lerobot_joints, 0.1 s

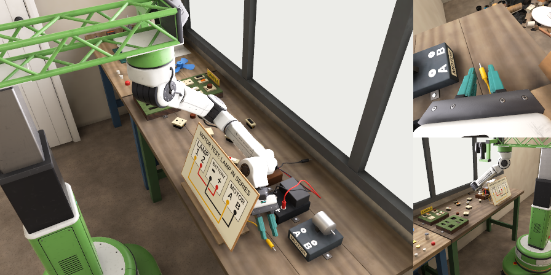R joints -32 51 114 107 -65 -36 -154, 535 -377 42, -15 -75 -65, -98 20 0, 29. Torso joints 474. Base. Camera 57 -937 1060, 33 70 -64, 89 -45 -3
{"j1.pos": -31.9, "j2.pos": 50.7, "j3.pos": 113.8, "j4.pos": 107.4, "j5.pos": -64.8, "j6.pos": -36.5, "j7.pos": -154.4, "grip.pos": 31, "t1.pos": 473.8, "forward.pos": 0.0, "left.pos": 0.0, "turn_left.pos": 0.0}

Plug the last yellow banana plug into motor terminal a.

{"j1.pos": -31.4, "j2.pos": 48.3, "j3.pos": 114.0, "j4.pos": 104.3, "j5.pos": -64.6, "j6.pos": -35.7, "j7.pos": -151.9, "grip.pos": 31, "t1.pos": 474.3, "forward.pos": 0.0, "left.pos": 0.0, "turn_left.pos": 0.0}
